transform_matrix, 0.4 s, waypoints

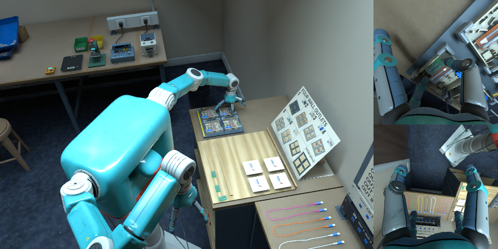R 382 -172 1314, 0 0 -100, 0 100 0, 126, tips 0 -73 123, 72 0 123, 0 72 123, -72 0 123. L 141 811 860, -1 0 -100, 60 -80 -1, 46, tips 0 30 123, 95 0 110, 0 -29 123, -95 0 109. Base. Camera 682 -598 2170, -38 62 -69, 88 47 -7
right matrix: -1.000 0.000 -0.003 0.382 0.000 1.000 -0.001 -0.172 0.003 -0.001 -1.000 1.314; gripper: 0.126; thumb: 0.000 -0.073 0.123; index: 0.072 0.000 0.123; middle: 0.000 0.072 0.123; ring: -0.072 0.000 0.123
left matrix: 0.800 0.600 -0.009 0.141 0.600 -0.800 0.003 0.811 -0.005 -0.008 -1.000 0.860; gripper: 0.046; thumb: 0.000 0.030 0.123; index: 0.095 0.000 0.110; middle: 0.000 -0.029 0.123; ring: -0.095 0.000 0.109
base: 0.000 0.000 0.000

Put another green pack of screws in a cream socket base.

right matrix: -1.000 0.000 -0.001 0.382 0.000 1.000 0.000 -0.172 0.001 0.000 -1.000 1.314
left matrix: 0.800 0.600 -0.009 0.143 0.600 -0.800 0.004 0.806 -0.005 -0.008 -1.000 0.880; thumb: 0.000 0.030 0.122; index: 0.098 0.000 0.107; ring: -0.097 0.000 0.107
base: 0.001 0.000 0.000
